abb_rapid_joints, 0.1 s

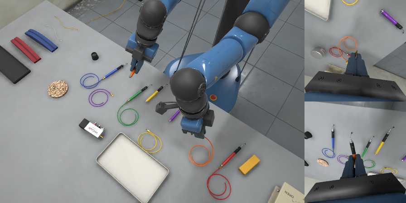R joints -31 25 85 -15 -95 0, 581 22 908, 33 -9 -94, -43 87 -24, 9. L joints 7 32 76 -19 -111 105, 590 348 920, -11 29 -95, -89 -46 -4, 5. Torso joints 693. Camera 826 429 1518, -29 -38 -88, -76 65 -3
T_ROB_R: MoveAbsJ [-31.1,25.2,84.6,-14.7,-95.5,-0.2], vmax, fine, tool0;
T_ROB_R: g_MoveTo 8.7;
T_ROB_L: MoveAbsJ [7.1,32.2,75.6,-19.0,-110.9,104.6], vmax, fine, tool0;
T_ROB_L: g_MoveTo 5.4;
Set_torso [693.1];

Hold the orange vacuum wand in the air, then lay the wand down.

T_ROB_R: MoveAbsJ [-37.7,20.2,87.5,-31.3,-82.7,-7.5], vmax, fine, tool0;
T_ROB_R: g_MoveTo 0.0;
T_ROB_L: MoveAbsJ [1.4,32.7,79.4,-19.5,-112.6,97.2], vmax, fine, tool0;
T_ROB_L: g_MoveTo 0.0;
